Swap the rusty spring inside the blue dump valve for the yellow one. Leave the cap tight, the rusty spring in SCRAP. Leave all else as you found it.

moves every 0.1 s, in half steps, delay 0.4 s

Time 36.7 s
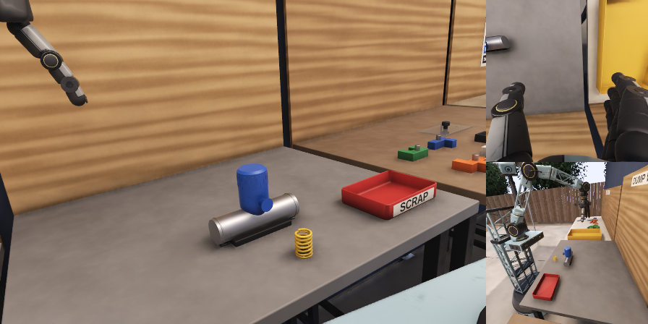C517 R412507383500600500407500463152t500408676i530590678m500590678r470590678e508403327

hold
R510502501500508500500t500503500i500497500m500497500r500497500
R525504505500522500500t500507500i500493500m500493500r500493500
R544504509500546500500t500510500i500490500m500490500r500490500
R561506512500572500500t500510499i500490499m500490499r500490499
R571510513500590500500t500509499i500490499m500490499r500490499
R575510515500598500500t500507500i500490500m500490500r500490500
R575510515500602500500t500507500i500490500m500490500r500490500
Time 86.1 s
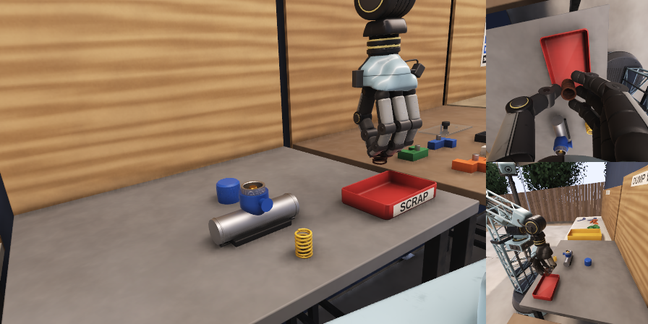C517 R570548422499600500532500405024t500478676i530516677m500526679r470515677e620424333

hold
hold
Rt500507498m500488497
Rt500506498i500501500m500489497r500501500
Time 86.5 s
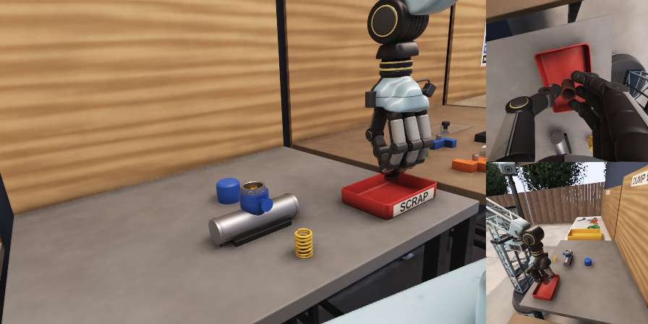C517 R576558424500600500531500405024t500478676i530515677m500525679r470515677e623429336

hold
R499500498500506500500t500505498m500490497
R499500498500532500500i500501500e489492502
R497502499500564500500m500489496
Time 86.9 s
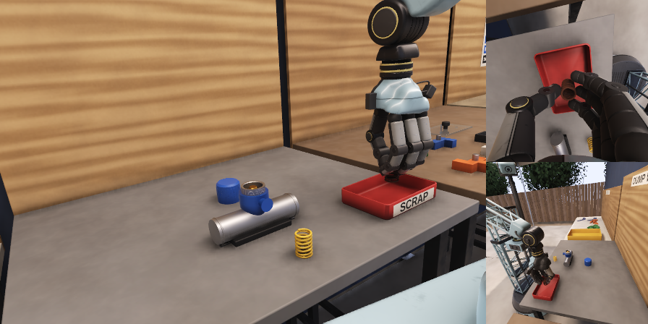C517 R576559424500600500532500405024t500478676i530515677m500526679r470514677e623430337

R497502499500584500500t500506498m500488496
R496504498500594500500t500508498i500499500r500499500
R496504498500598500500t500509497m500487496
R496504498500598500500i500498500e452470508
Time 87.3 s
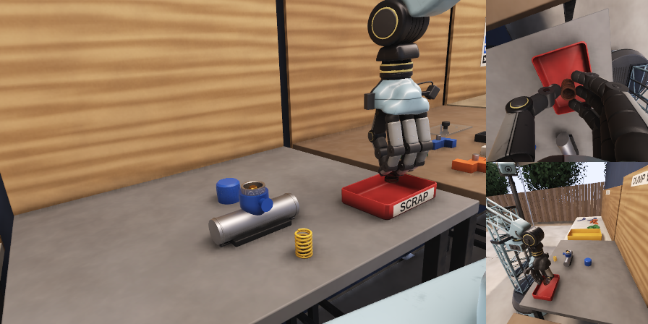C517 R576559424500600500516500401025t500477676i530516677m500526679r470515677e622429337

R494506499500590500500i500499500
R494512499500574500500t500508498m500489497
R493520497500552500500t500507498
R494530499502526499500i500501500r500501500
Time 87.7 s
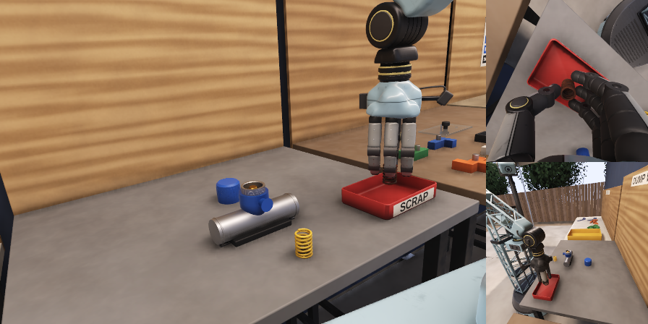C517 R575560424500600500458500409024t500477676i530516677m500525679r470514677e612422338

R496534498t500506498m500489497
R497530499t500505498m500490497
R502518499i500501500
Rm500489496
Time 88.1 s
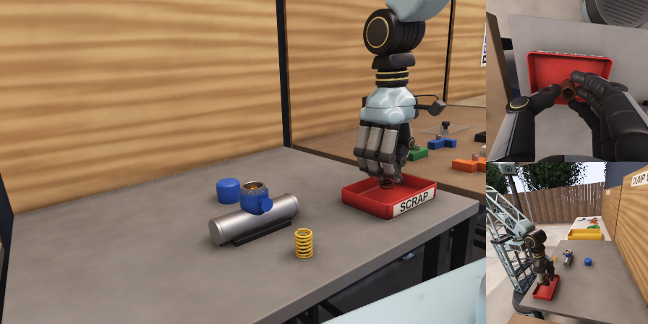C517 R574563423500600500416500446024t500478676i530515677m500525679r470514677e604418341

Rt500506498m500488496
Rt500508498i500499500r500499500
Rt500509497m500488496
Rt500505499m500493498
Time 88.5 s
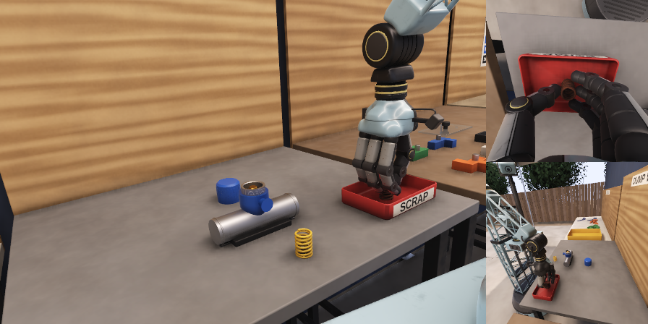C517 R574569423500600500415500447025t500477676i530516677m500525679r470515677e604420344

Rt500501500i500501500m500499500r500501500
Rt500499500m500501500
Rt500499500i500502500r500502500
Rt500498500i500502500r500502500
Ri500502500m500501500r500502500
R500492500t500495499i500505500m500504499r500505500
R500474500t500492500i500511501m500507500r500512501
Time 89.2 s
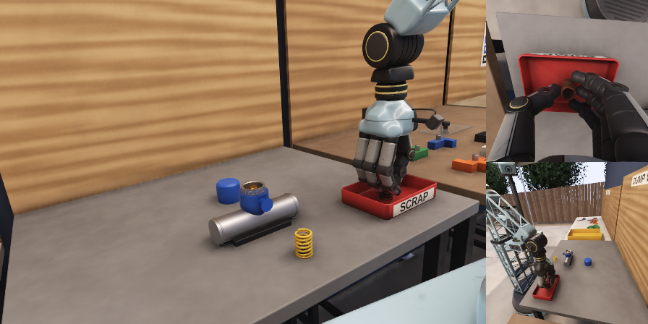C517 R574569423500600500415500447027t500476676i530516677m500527679r470515677e604420344

R499450498t500490499i500514501m500509499r500515501
R495430496t500489500i500515501m500510500r500516501
R485422488498494501500t500489500i500514501m500511500r500514501e493468454
R469426475498484501500t500490500i500511500m500509500r500511500
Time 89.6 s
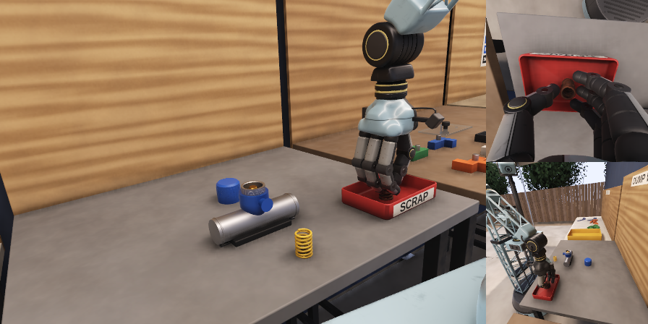C517 R574568423500600500415500447032t500473676i530520677m500529678r470519677e604420344

R454438459500474500500m500505500
R436452444500466500500m500501500
R426468436498464501500m500498500
R423482434498464501500
